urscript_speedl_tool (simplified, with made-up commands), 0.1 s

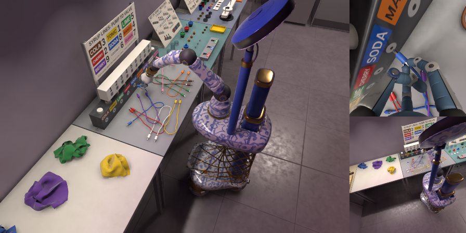R -262 1256 1445, -47 87 16, 82 50 -28, 15, tips 0 28 100, 9 1 145, -9 1 145. Base. Camera 2169, -1 74 67, 100 1 0

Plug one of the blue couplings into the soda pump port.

speedl(in_tool([0.000, -0.023, 0.010, 0.00, 0.00, 0.00]), a=5)
rq_move(255)
set_thumb([0.000, 0.000, 0.000])
set_index([0.000, 0.000, 0.000])
set_middle([0.000, 0.000, 0.000])
set_base([0.000, 0.000, 0.00])
